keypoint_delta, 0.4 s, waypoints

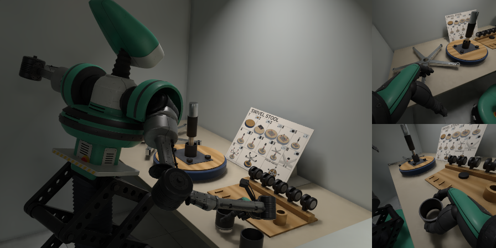R 182 708 1246, -69 67 28, 38 0 93, 61, tips 15 9 124, 24 84 125, 6 85 125, -10 41 58, -21 40 52. L -420 532 1949, 24 88 -42, -86 0 -50, 96, tips 15 12 123, 21 -106 124, 4 -106 125, -12 -107 122, -28 -104 102. Base. Camera 761, 2 29 96, 100 -5 0

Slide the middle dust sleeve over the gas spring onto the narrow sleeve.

R492452570506500514495500487t501523497i499488499m500488498r500501499l500501499 L501499500498500500498501500 B500500500
